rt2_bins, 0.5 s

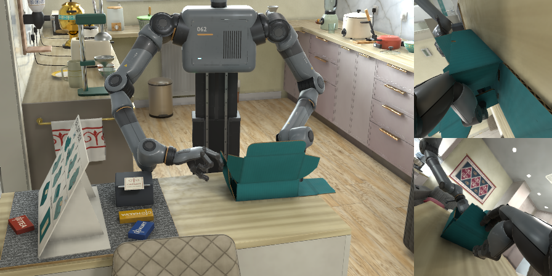R 529 -46 965, 6 67 -74, 7 74 67, 49, tips 17 17 124, 27 84 125, 6 80 125, -13 40 67. L 532 223 917, 87 19 -45, -21 98 1, 0, tips 14 -30 110, 24 -46 106, 6 -45 63, -14 -43 56. Base. Camera 2188 -124 1686, -94 3 -34, 4 100 0

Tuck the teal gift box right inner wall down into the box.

0 128 129 128 128 128 128 138 128 128 128 127 120 128 128 127 128 128 128 128 128 128 127 128 128 128 255 128 128 128 128 128 128 128 128 128 128 128 128 128 128 127
